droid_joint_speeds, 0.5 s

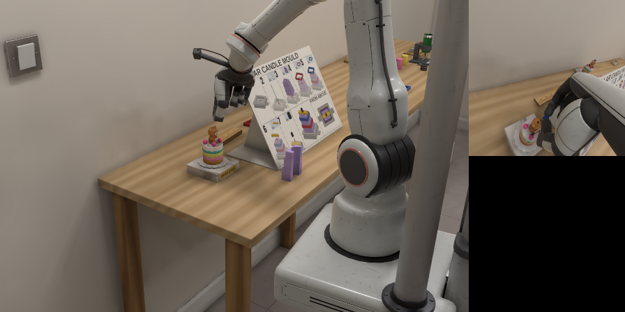R joints 28 8 119 -38 21 59, 581 -284 164, 19 11 -98, 49 -87 0, 0, tips 24 52 154, 26 80 157, 9 63 94, -14 59 84, -31 58 76. Torso joints 494. Base. Camera -162 971 744, 43 -79 -43, -88 -48 0

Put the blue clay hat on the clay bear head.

[-0.03, 0.07, 0.00, -0.16, -0.06, 0.21, 1.00, 0.000, 0.000, 0.000, 0.000, 0.000, 0.000, 0.000, 0.000, 0.000, 0.000, 0.000, 0.000, 0.000, 0.000, 0.000, 0.000, 0.000, 0.000, 0.000]
